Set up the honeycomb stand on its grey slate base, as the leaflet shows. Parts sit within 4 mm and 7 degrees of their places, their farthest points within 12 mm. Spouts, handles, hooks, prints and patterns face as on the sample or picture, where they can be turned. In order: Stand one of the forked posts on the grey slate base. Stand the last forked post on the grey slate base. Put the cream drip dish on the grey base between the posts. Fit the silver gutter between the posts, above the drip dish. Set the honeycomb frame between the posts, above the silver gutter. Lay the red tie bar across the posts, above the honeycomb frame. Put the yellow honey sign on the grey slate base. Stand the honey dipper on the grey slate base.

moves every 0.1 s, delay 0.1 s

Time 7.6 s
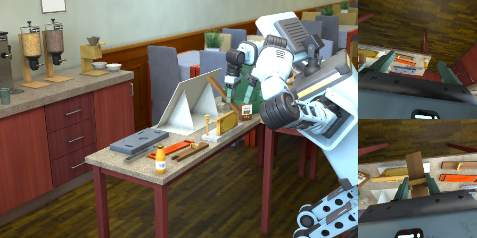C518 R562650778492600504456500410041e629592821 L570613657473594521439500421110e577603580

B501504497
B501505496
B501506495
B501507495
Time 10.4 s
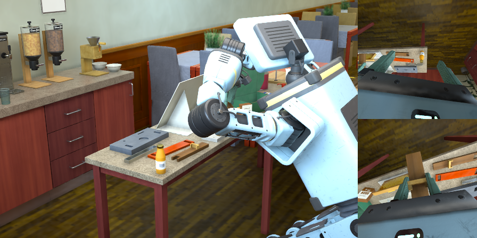C518 R557650760494600506433500426041e633592783 L532613641480594527420500441110e518603565

B506532477
B506533477
B506533476
B506534475
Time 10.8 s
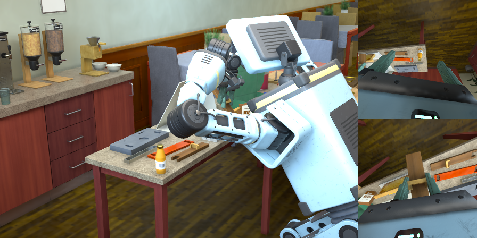C518 R555650755494600507427500431041e632592773 L520614639482594529415500447110e502603564

B506535475
B506535475
B507535474
B507536473
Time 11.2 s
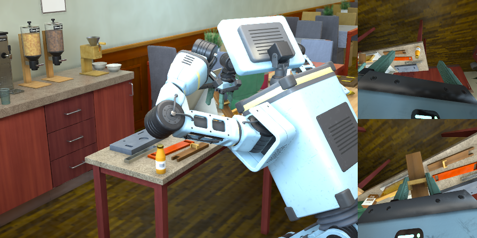C518 R552650751495600507423500436041e631592762 L510613637484594530412500453110e485603564

B507537473
B507538473
B507538473
B507538472
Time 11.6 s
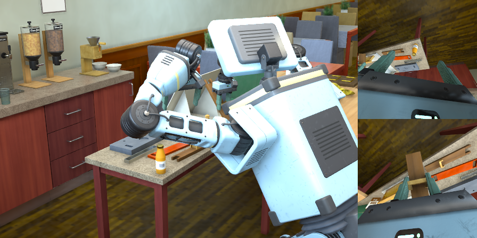C518 R548650745495600507417500444041e628592751 L496614636487594532408500462110e466603566

B507539472
B507539472
B507540471
B507540471
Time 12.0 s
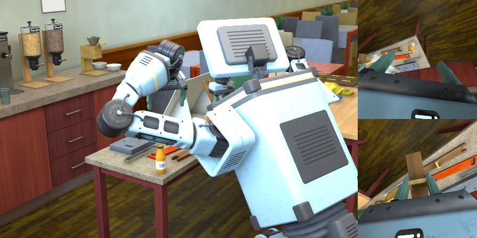C518 R545650740496600508413500451041e625592739 L483613636490594533405500470110e447603569

B507540471
B508540471
B508540470
B508541470
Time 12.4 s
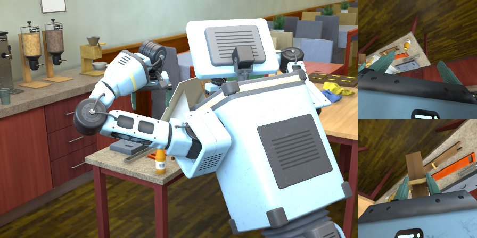C518 R541650736497600508409500459041e620592728 L470614638493594533402500478110e428603574

B507541470
B507541471
B508541471
B508542470
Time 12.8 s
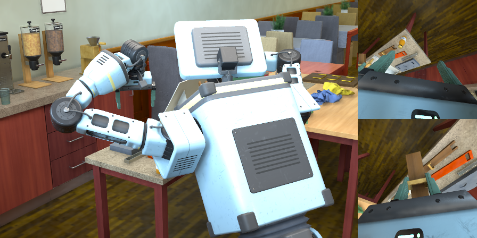C518 R536650732497600508406500467041e614592716 L458613640495594534401500486110e409603581

B508542469
B508541470
B507541470
B507541470
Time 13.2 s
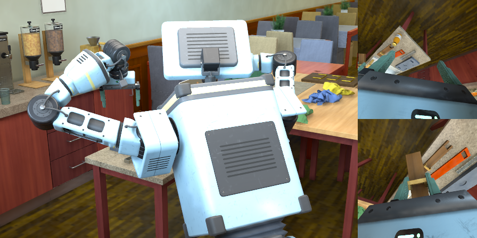C518 R531650729498600508403500476041e607592706 L444614644498594534400500495110e390603589

B508541470
B508541470
B508541470
B507541471
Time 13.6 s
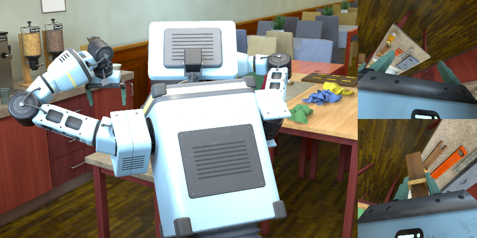C518 R525650725499600509401500486041e599592696 L430614650502594534400500506110e373603600

B507541471
B507541471
B508540471
B508539471
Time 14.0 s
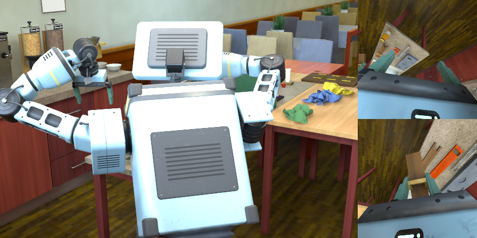C518 R519650723500600509400500494041e590592686 L418614656505594534401500514110e356603611

B507539471
B507539472
B507539472
B507538472
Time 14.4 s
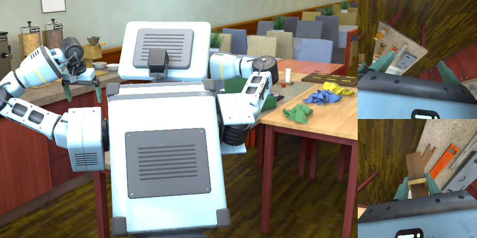C518 R514650721500600509400500502041e581592678 L408613662507594533402500522110e342603623

B507538472
B507538473
B507537474
B507536474
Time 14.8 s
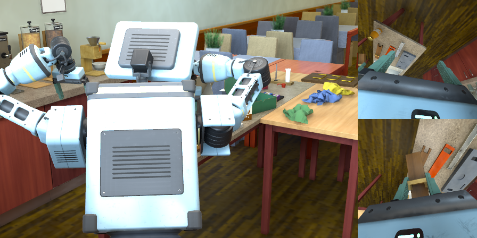C518 R508650719501600509401500511041e572592671 L397614670510594533405500531110e329603637

B506535474
B506535475
B506535475
B506534475
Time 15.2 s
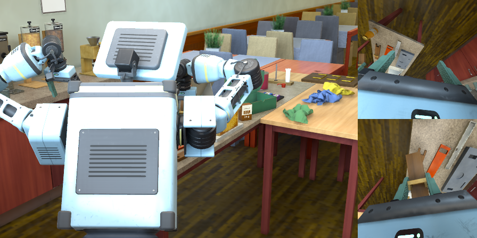C518 R503650718502600508402500519041e563592666 L388614678513594532408500538110e317603650

B506533476
B506532477
B506531477
B506531477
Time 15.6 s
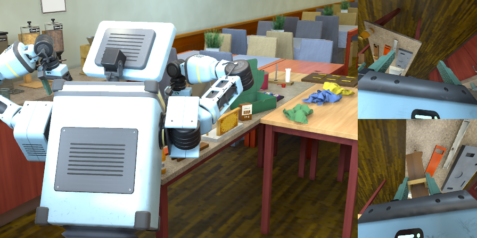C518 R498650718503600508403500526041e554592661 L381614686515594531411500545110e308603663

B505530478
B505529479
B505529480
B505528480
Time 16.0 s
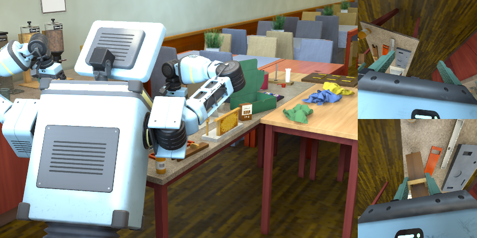C518 R494650717503600508405500531041e546592657 L375613692517594530413500550110e300603675

B505527481
B505526481
B504525482
B504524482
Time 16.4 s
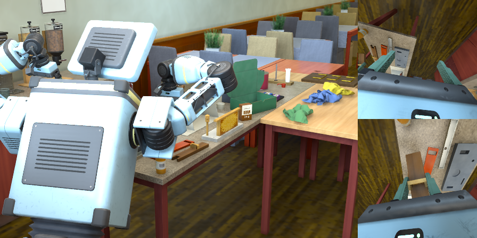C518 R490650718503600508407500537041e538592654 L370614699519594529416500555110e294603686

B504523483
B504522484
B503521485
B503520485
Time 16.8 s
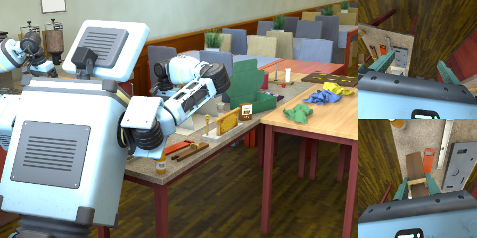C518 R486650718504600508409500541041e531592652 L366614706520594528419500559110e289603696

B503519486
B503518487
B503517488
B503516489
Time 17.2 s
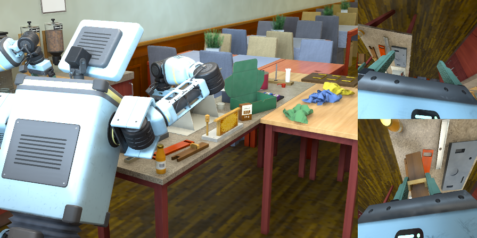C518 R484650718504600508411500545041e526592651 L363614711521594527421500562110e286603704

B503515489
B503514490
B502513491
B502512492
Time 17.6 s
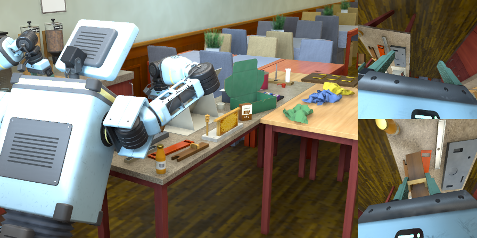C518 R481650719504600507412500548041e522592650 L360614715522594526424500564110e283603711

B502511492
B501509493
B501508494
B501507495
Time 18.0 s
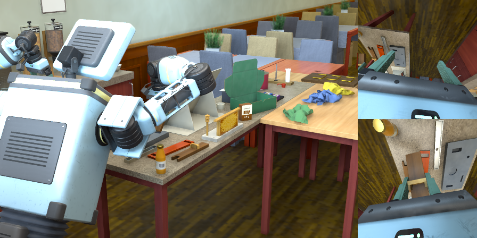C518 R480650719505600507413500550041e519592649 L359614718522594526425500566110e282603715

B501506495
B501505496
B501504498
B500503499
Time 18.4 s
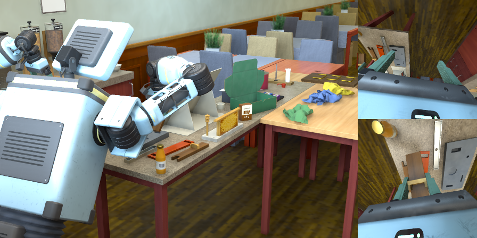C518 R479650719505600507414500551041e517592649 L358614719523594526425500567110e281603718

hold
hold
hold
hold
